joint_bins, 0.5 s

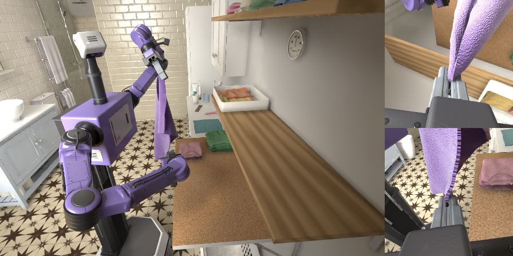R joints 72 59 92 112 -12 -74 -68, 363 -58 1072, -43 83 -35, 89 46 -1, 3. L joints 136 40 109 109 77 116 48, 352 56 1435, 49 -31 -81, 0 93 -36, 7. Torso joints 836. Base. Camera 597 -817 1647, -12 87 -47, 99 12 -3

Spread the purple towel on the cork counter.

135 154 127 149 111 156 140 1 135 119 111 112 119 147 155 12 128 128 128 128
